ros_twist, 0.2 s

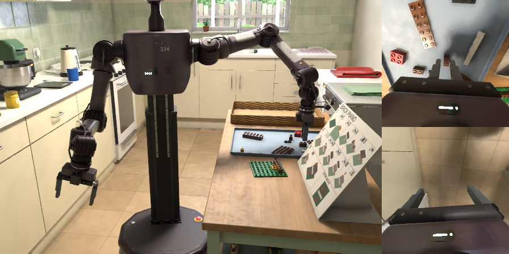R 528 -302 -16, -1 -27 -96, 8 96 -27, 110. L 193 655 50, 0 0 -100, 98 -21 0, 23. Base. Camera 1653 50 623, -94 6 -33, 6 100 -2

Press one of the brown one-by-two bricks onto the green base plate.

right_twist: {linear: {x: 0.000, y: 0.000, z: 0.000}, angular: {x: 0.00, y: 0.00, z: 0.00}}
right_gripper: {position: 0.110}
left_twist: {linear: {x: -0.002, y: 0.003, z: -0.032}, angular: {x: 0.00, y: 0.00, z: 0.00}}
left_gripper: {position: 0.023}
cmd_vel: {linear: {x: 0.000, y: 0.000}, angular: {z: 0.00}}
